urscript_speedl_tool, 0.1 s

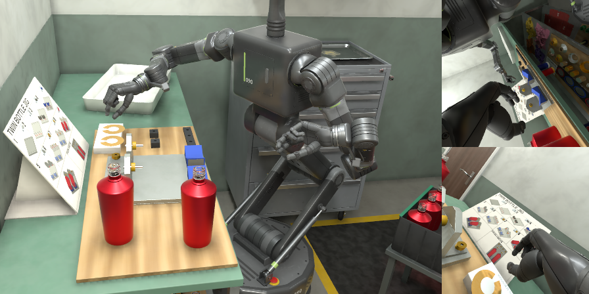R -349 623 1410, -43 82 -39, -60 -58 -55, 7, tips 15 31 124, 15 62 125, 6 44 74, -10 40 66, -21 39 60. L 214 591 1121, -86 34 -38, 40 0 -92, 40, tips 15 -19 124, 24 -75 126, 7 -74 125, -10 -40 66, -21 -39 59. Base. Camera 762, 2 46 89, 100 -5 0

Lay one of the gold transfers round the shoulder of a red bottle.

speedl(in_tool([-0.015, -0.005, 0.000, -0.01, 0.03, 0.02]), a=5) # right
rq_move(234) # right
set_thumb([0.000, 0.000, 0.000]) # right
set_index([0.000, 0.000, 0.000]) # right
set_middle([0.000, 0.000, 0.000]) # right
set_ring([0.000, 0.000, 0.000]) # right
set_little([0.000, 0.000, 0.000]) # right
speedl(in_tool([-0.006, -0.016, -0.001, -0.01, 0.00, 0.03]), a=5) # left
rq_move(148) # left
set_thumb([0.000, 0.000, 0.000]) # left
set_index([0.000, 0.000, 0.000]) # left
set_middle([0.000, 0.000, 0.000]) # left
set_ring([0.000, 0.000, 0.000]) # left
set_little([0.000, 0.000, 0.000]) # left
set_base([0.016, 0.087, -0.16])
